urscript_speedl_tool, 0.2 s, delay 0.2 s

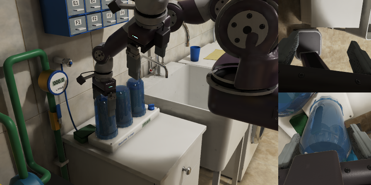R -150 491 939, -6 100 1, 61 5 -79, 94. L 16 211 645, -4 90 43, 65 -30 70, 94. Camera 655, -1 42 91, 100 3 0

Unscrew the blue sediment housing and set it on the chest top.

speedl(in_tool([-0.002, 0.001, 0.001, 0.00, 0.00, 0.00]), a=5) # right
rq_move(0) # right
speedl(in_tool([0.000, 0.000, 0.000, 0.00, 0.00, 0.00]), a=5) # left
rq_move(0) # left
